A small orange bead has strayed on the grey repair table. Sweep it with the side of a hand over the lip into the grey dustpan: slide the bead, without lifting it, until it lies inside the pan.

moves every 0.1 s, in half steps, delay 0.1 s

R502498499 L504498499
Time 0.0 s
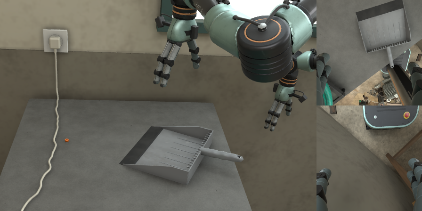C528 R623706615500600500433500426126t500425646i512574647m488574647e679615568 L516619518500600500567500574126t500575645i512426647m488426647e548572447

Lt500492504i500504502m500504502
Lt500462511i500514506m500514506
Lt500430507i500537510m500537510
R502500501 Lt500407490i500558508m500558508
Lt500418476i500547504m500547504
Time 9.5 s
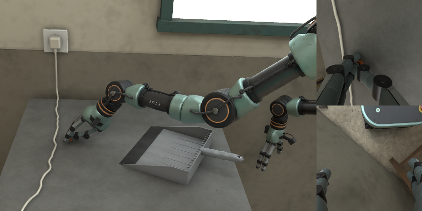C528 R623751615500600500433500426126t500425646i512574647m488574647e679660568 L443698553441581507580559490000t500476638i512476656m488476656e547639511

L552498508499508498500t500489490i500508498m500508498
L563498509499510498500t500492493
L568498512500512500500t500492492
L573500514500512500500t500494494
L575500516500510500500t500493494m500507499
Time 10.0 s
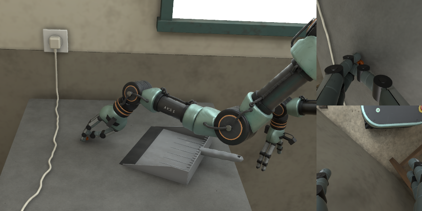C528 R623751615500600500433500426126t500425646i512574647m488574647e679660568 L458698555442581512579559483000t500475638i512477655m488477655e556648504

L570498513499510498500t500492493i500507500m500507500
L566498512499512498500t500492492
L559498508499516496500t500493493
L549498503499526496500t500492492i500508499
L542498494498534494500t500491493i500512497
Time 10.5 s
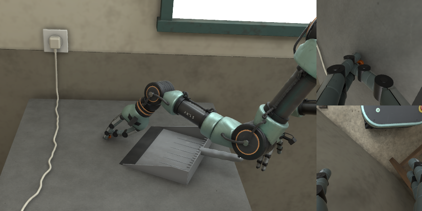C528 R623751615500600500433500426126t500425646i512574647m488574647e679660568 L475698559445582519577558473000t500476638i512476656m488476656e568655498

L537498485498536492500t500489490i500508498
L536498481496536493500t500492494
L531496479496534493500t500491493m500508498
L525496478496528493500m500508498
Lt500493495i500507499
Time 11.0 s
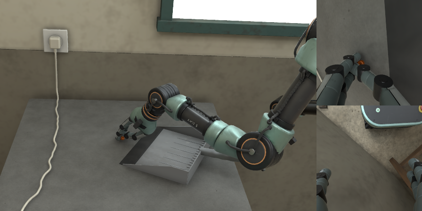C528 R623751615500600500433500426126t500425646i512574647m488574647e679660568 L484698555458585531568552449000t500476638i512477656m488477656e569655486

L503498497499504498500t500493494
Lt500490491
Lt500494494
Li500507500
L502498499
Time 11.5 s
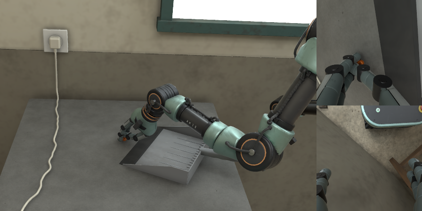C528 R623751615500600500433500426126t500425646i512574647m488574647e679660568 L485698554460586533567551446000t500475638i512477656m488477656e568654483

Li500507499m500507499
Lm500507500
Lt500493495
L503498497500502500500
L507498488497514497500i500507499
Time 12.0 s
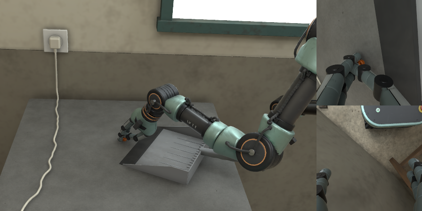C528 R623751615500600500433500426126t500425646i512574647m488574647e679660568 L485697554460586533567551446000t500476639i512477656m488477656e568654483

L510498478494524493500m500511498
L511498472492526494500t500492494
L510496470492522494500m500508498
L511496472494516493500i500507500
L511498474494508493500t500492494
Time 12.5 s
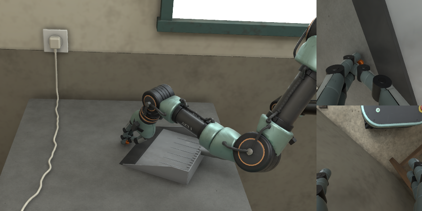C528 R623751615500600500433500426126t500425646i512574647m488574647e679660568 L487697548471589534557545431000t500475639i512476656m488477656e564650477

L511496474494502493500
L511496474493500491500i500509499m500508499
L511496474497498488500i500511498
L511496474498496486500m500508500
L511494474497494488500i500511497
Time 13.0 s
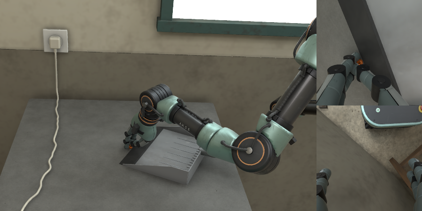C528 R623751615500600500433500426126t500425646i512574647m488574647e679660568 L490697542478592531559539429000t500475639i512475657m488476656e562647471

L513494473495490491500i500508498
L518494476493488491500i500508498
L520492476491488492500m500511498
L524492476490488495500i500508499
L527492480487488498500t500492495
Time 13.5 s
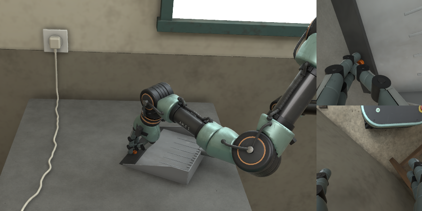C528 R623751615500600500433500426126t500425646i512574647m488574647e679660568 L494695535483595525569529433000t500475639i512477656m488475657e561644466

L530494481484486501500i500508500m500508498
L530496483482488501500i500508500
L534500482486492496500
L535502477493496490500t500495496i500512499
L534504474495498489500t500495495i500517498m500509499
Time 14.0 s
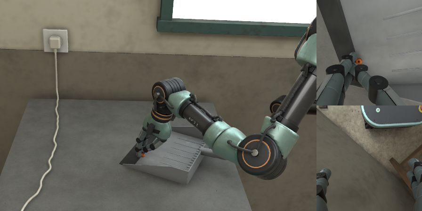C528 R623751615500600500433500426126t500425646i512574647m488574647e679660568 L501693530483598512575521438000t500473639i512471657m488475656e564646465

L534504474495500489500t500496496
L531502479i500515497m500509500
L527502484496500495500t500494494i500516497
L516502491t500493493i500518496
Lt500494495i500511498m500512499
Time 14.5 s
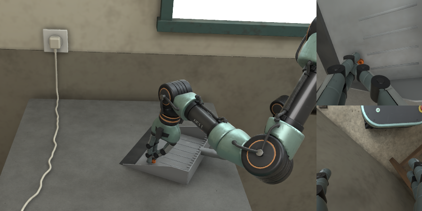C528 R623751615500600500433500426126t500425646i512574647m488574647e679660568 L508693524488599509576515437000t500475639i512476656m488475657e564642457

L504504499t500492493i500508499m500511498
Lt500492493
Li500507500m500512498
Lt500493493m500511498
Lt500492493m500512497
L499504502i500510498m500508498
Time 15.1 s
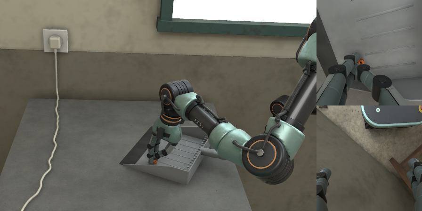C528 R623751615500600500433500426126t500425646i512574647m488574647e679660568 L509693524488599509577515437000t500476639i512476657m488477657e565642457

L490500509i500511498m500506499
L482492516i500513497
L476476519m500506500
L478454519i500507498
L487428514i500506499m500507500
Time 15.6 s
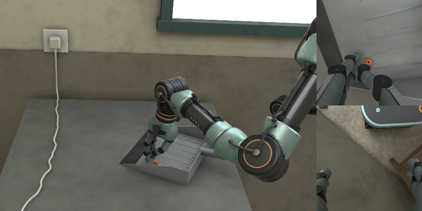C528 R623751615500600500433500426126t500425646i512574647m488574647e679660568 L505692527489599509577514437000t500476639i512478656m488477656e563643461

L492408509
L497400503m500510498
L499402502i500507500m500509498
L502418501
L502440501m500510497
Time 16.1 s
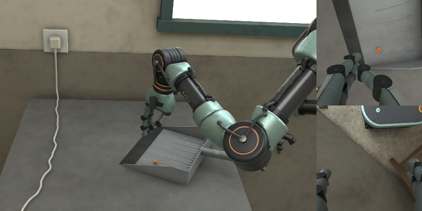C528 R623751615500600500433500426126t500425646i512574647m488574647e679660568 L503670529489599509577514437000t500476639i512477656m488477656e552635461

L502464499t500492494i500509499m500507499
hold
Li500508498m500506500
Lt500493495
Li500509498m500507500
Li500507499m500510499
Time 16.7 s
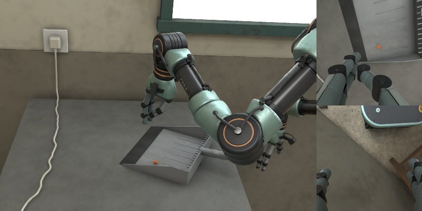C528 R623751615500600500433500426126t500425646i512574647m488574647e679660568 L503662529489599509577514437000t500476639i512477656m488477657e549631461

L502498501m500508499
L503498503
Li500507500
Lm500509498
L504498499
Lt500494495i500509499m500509498
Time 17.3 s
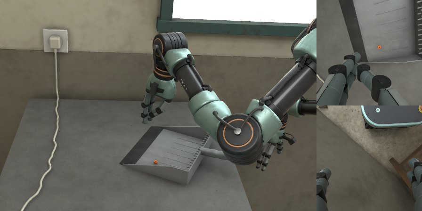C528 R623751615500600500433500426126t500425646i512574647m488574647e679660568 L503662529489599509577514437000t500476639i512476657m488477657e549632462

Li500508499m500507499
hold
Lt500493495i500508498m500506500
Lm500507500
Li500508498
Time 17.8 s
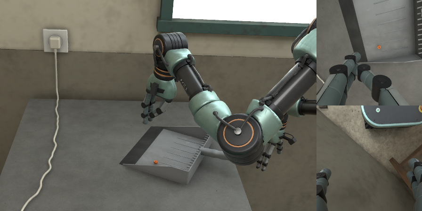C528 R623751615500600500433500426126t500425646i512574647m488574647e679660568 L503662529489599509577514437000t500476639i512477657m488477656e549632461

Li500510498m500509499
Li500507499m500508499
hold
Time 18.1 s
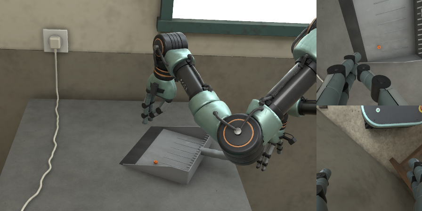C528 R623751615500600500433500426126t500425646i512574647m488574647e679660568 L503662529489599509577514437000t500476640i512478656m488476657e549632461

Li500507500
Lt500493496i500507500m500508498
Li500511499
Lt500494495i500509499
Lt500492493i500508500m500510498
Lt500492492m500507500
Lt500492493m500507500
Lt500493495i500506500
Lt500490492m500508499
Lt500493495i500504499m500507500
hold
Li500505498
Lt500491494i500506498m500505500
Lt500490493i500504498m500504500
Lt500488491i500509498
Lt500489492i500512497m500506499
Lt500492495i500513497
Li500508499
Lm500508498
Lt500492494i500508500m500509498
Lt500493494i500509500
Lt500494493i500513499m500510498
Li500511499m500508499
Lt500492492i500509499
Lt500490492
Lt500491493m500507500
Lt500491494
Li500508498m500507500
Lt500493495i500508499
Lt500492493m500507500
Lt500492492i500510499
Lt500490491i500509499m500507500
Lt500491493i500508500m500506500
Lt500489491m500505500
Lm500505499
Lt500492494i500505500m500506499
Lt500489492i500504500m500506499
Lt500490493i500505499m500507498
Lt500487491m500507498
Lt500491494m500505498
Lt500491494i500508498m500509497
Li500510498m500511498
Li500509498m500509499
Li500510498
Lt500493494i500511498
Lt500493493i500508500m500509500
Lm500512499
Lt500493493i500511499m500509500
Lt500491491i500508500
Lt500492492
Lt500491492m500506500
Lt500492494i500505500
Lm500504499
Lt500487490m500505499
Lt500490492i500506500m500506499
Lt500490493m500507498
Lt500490493i500505500m500507498
Lm500507498
Lt500491494m500506497
Lt500488491
Lt500488491
Lt500490493m500509497
Lm500507499
Lt500489492i500506500
Lt500491494m500506500
Lt500490493i500505499
Lt500492495i500506499m500507500
Lt500491494i500507498
Lt500492494i500509498
Lt500493494m500510500
Lt500494494i500510499m500509500
Li500510499
Lt500492493i500507500m500510499
Li500507500m500508499
Lt500490492
Lt500490493i500506500m500509498
Lt500489492m500510498
Lt500490493i500508499m500510497
Lt500489492i500507499m500509497
Lt500490493i500507499
Lt500490492i500509499m500507498
Li500508499
Li500509499m500507500
Li500508499
Lt500491493m500512499
Lt500492494m500510499
Lt500491493i500509499m500508500
Lt500491492
hold
Lt500492493m500507499
Lt500489491m500508499
Lm500509499
Lt500490493m500510498
Lm500510498
Lt500488491m500509497
Lt500488491m500509497
Lt500490493
Lt500489492m500503499
Lt500491493m500506499
Lt500491492m500504500
Li500508499m500505500
Lm500506500
Lt500492493m500505501
Lt500491493i500508499
Lt500490491m500504500
Lt500491493i500508499m500503500
Lt500491492m500501500
Lt500491493
Lt500493494m500504500
Lt500490493m500505499
Lt500492495
Lt500490493m500503499
Lt500491493m500509498
Lt500493494m500509499
Lt500493493
Lt500494493m500509499
Lt500492492m500508500
Lt500492492
Lt500492493
hold
Lm500506499
Li500507500m500507499
Lt500489492m500506498
Lm500507498
Lt500491493i500508499m500506499
Lt500490492i500505500m500507500
Lt500492493m500508500
Lt500490492i500506499m500507500
Lt500491494i500509499m500503500
Lt500491493m500504500
Lt500487489
Lt500489491
Lm500504500
Lt500490492m500503500
hold
Lt500489493i500508498m500505499
Li500508498
Li500508498m500503500
Lt500491494i500508497m500507499
Lt500489492i500509497
Lt500488491m500509499
done
